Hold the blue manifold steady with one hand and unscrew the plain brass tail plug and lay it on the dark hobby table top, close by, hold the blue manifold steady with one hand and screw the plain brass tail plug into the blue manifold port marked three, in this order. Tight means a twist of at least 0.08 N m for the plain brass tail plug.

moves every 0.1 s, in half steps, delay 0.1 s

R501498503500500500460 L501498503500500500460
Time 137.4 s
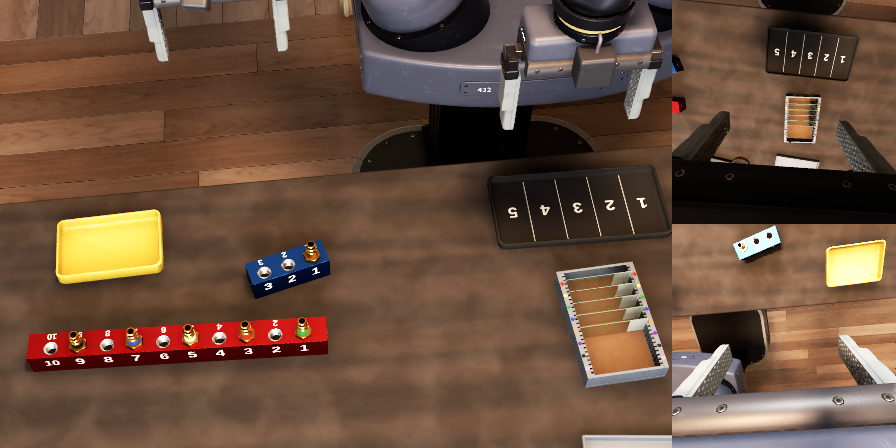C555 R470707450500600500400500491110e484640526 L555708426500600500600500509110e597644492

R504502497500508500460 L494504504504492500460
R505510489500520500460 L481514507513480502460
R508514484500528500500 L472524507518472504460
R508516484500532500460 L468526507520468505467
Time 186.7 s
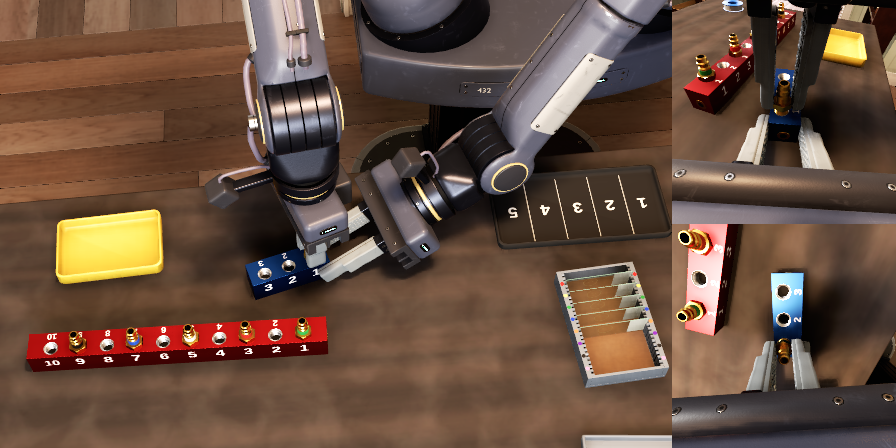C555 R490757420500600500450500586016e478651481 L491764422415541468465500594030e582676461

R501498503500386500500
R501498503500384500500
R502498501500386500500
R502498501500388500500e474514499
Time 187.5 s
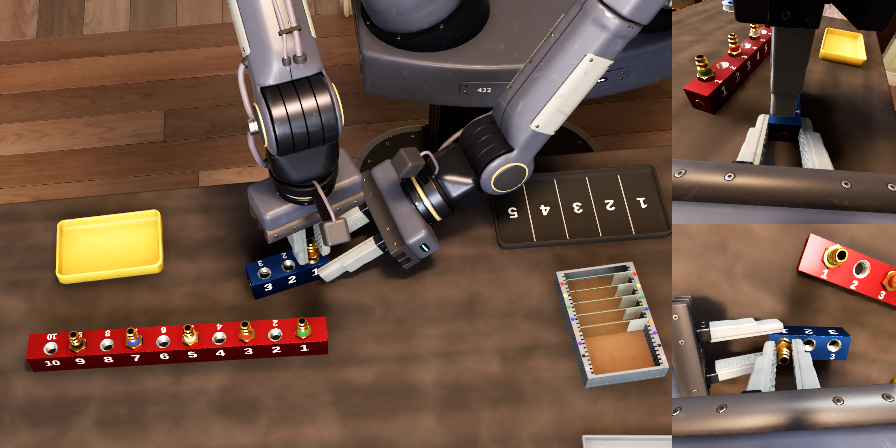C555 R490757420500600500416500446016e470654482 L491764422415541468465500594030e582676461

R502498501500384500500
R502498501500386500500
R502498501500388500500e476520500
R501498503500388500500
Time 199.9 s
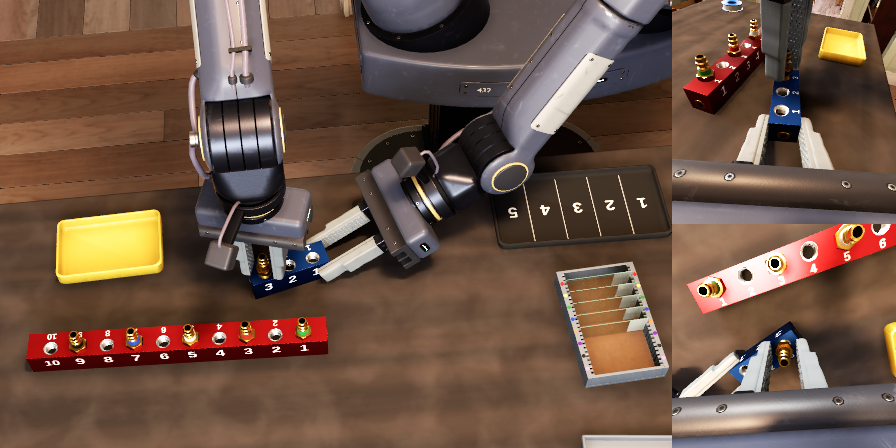C555 R477758415500600500400500507025e470656480 L491764422415541468465500594030e582676461

R501498503500382500500
R504498502500384500500
R502498501500382500500
R502498501500380500500e474518503
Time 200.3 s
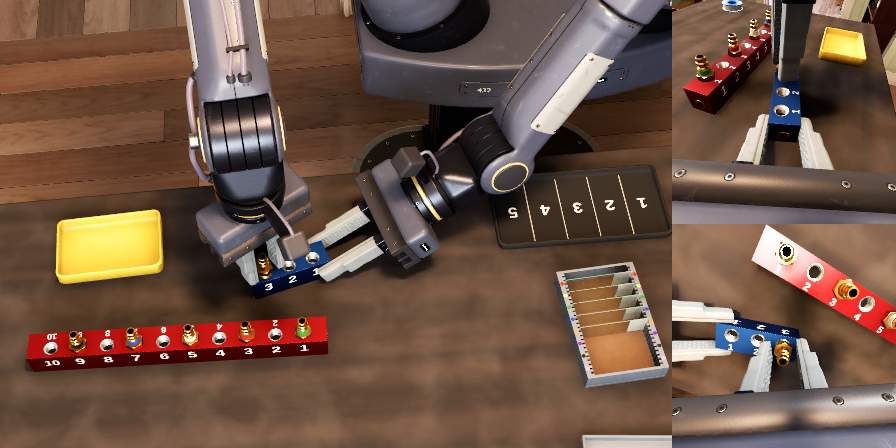C555 R477758415500600500427500431025e466658481 L491764422415541468465500594030e582676461

R501498503500382500500
R501498503500380500500
R501498503500380500500
R501498503501382498500
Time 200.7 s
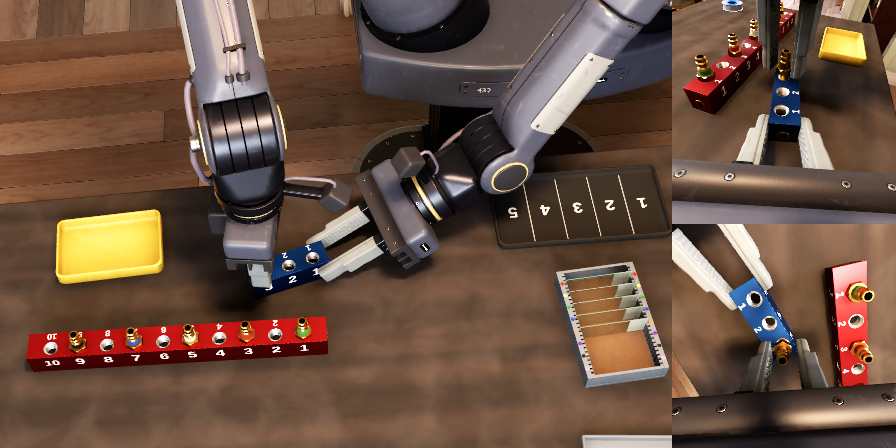C555 R477758415500600500503500400025e462661482 L491764422415541468465500594030e582676461

R502498501500382500500
R502498501498388499475e475522501
R503498504498426499500
R501498503
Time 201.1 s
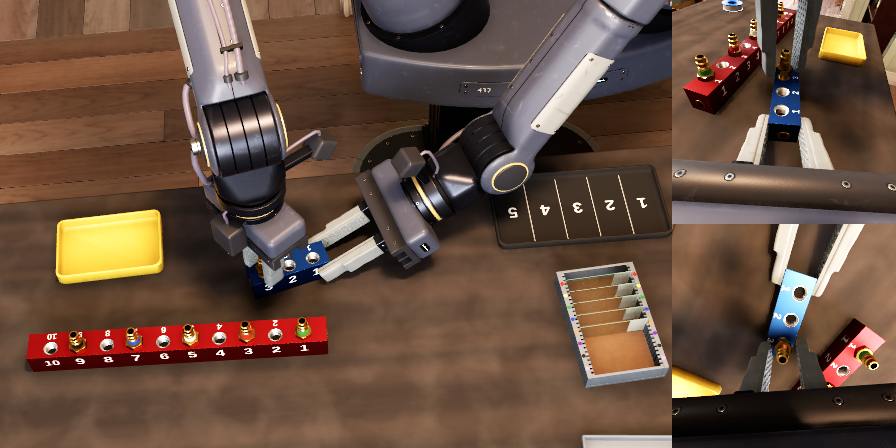C555 R477758415500600500573500431025e458664483 L491764422415541468465500594030e582676461

R504498502500494500500
R502498501
hold
hold
hold
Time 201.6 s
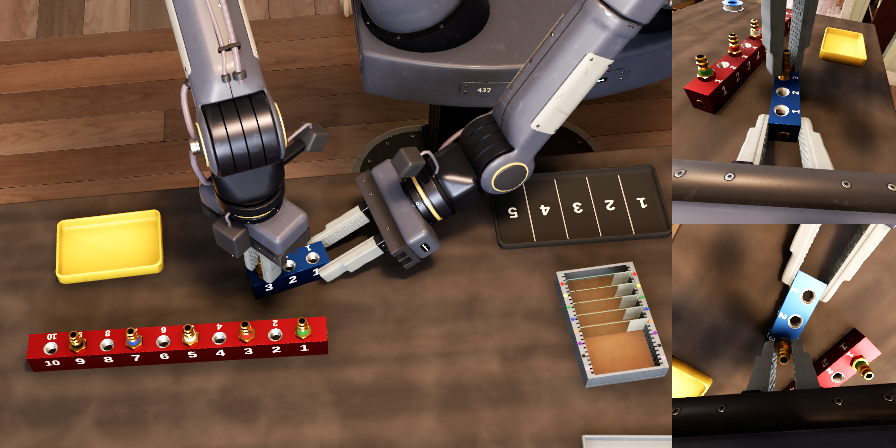C555 R477758415500600500577500436016e456665483 L491764422415541468465500594030e582676461

hold
R501498503500548500500
R501498503500594500500
R504498502500618500500
R504498502502618501500
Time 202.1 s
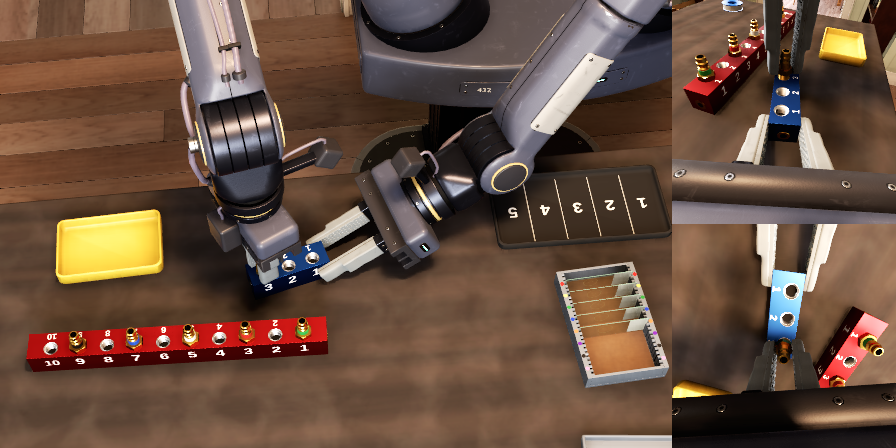C555 R477758416501600500544500410016e458663483 L491764422415541468465500594030e582676461

R504498502502616501500
R502498501500618500500e518490495
R502498501499618502500
R502498501500620500500
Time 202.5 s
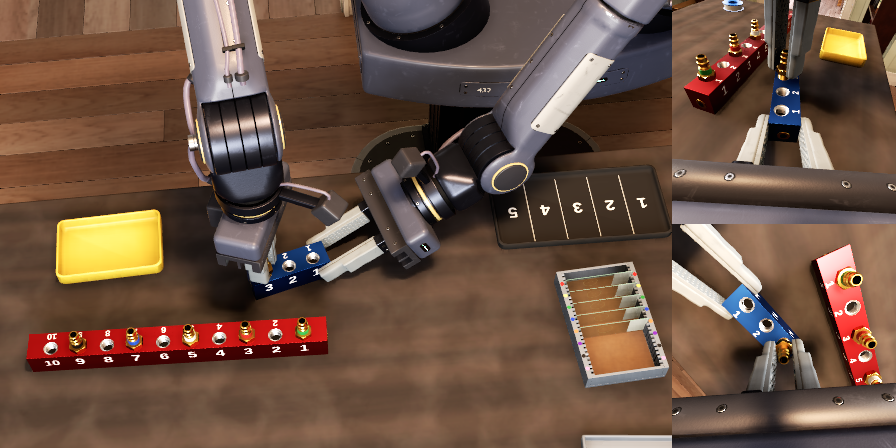C555 R477758416501600500464500407016e463660482 L491764422415541468465500593030e582676461

R502498501500618500500
R502498501500620500500
R502498501500620500500
R502498501500620500500e516492494
